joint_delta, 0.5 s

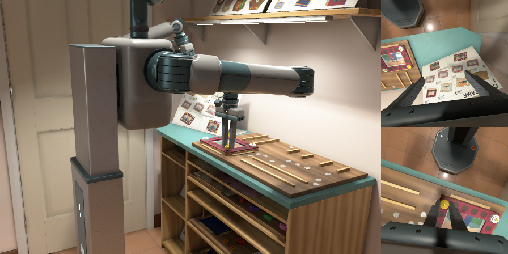R joints 86 15 -100 115 -99 82 -89, 461 15 62, 0 0 -100, -17 99 0, 29. L joints 107 78 -84 117 93 -95 39, 525 465 314, 30 0 -95, 1 100 0, 128. Torso joints 755. Base. Camera -429 -1198 524, 48 84 -25, 87 -50 2

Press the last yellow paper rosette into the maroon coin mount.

R490499493495488495499490 L500500500499500500500500 B500500500
